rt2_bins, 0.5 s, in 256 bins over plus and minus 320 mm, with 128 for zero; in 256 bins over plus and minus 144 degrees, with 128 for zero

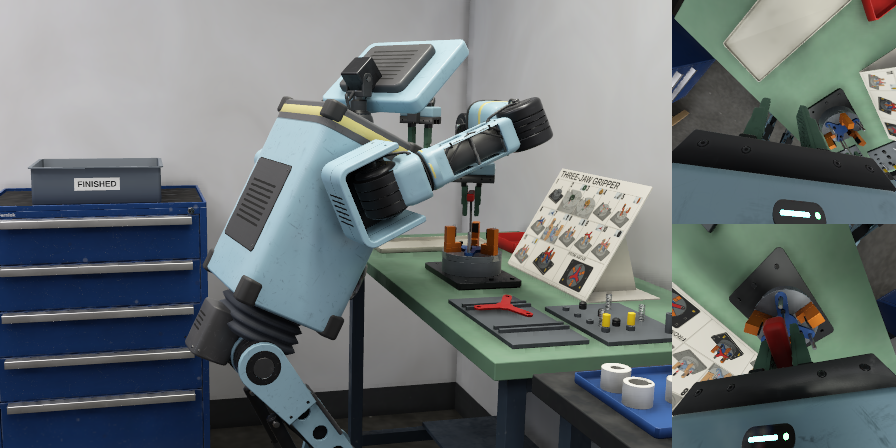R 428 15 179, 1 0 -100, -83 55 0, 17. L 455 359 306, 0 0 -100, 49 -87 0, 38. Base. Camera -628 -1768 487, 36 92 -17, 93 -36 1

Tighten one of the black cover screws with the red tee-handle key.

0 128 127 128 128 128 180 255 128 128 128 128 128 128 166 128 128 128
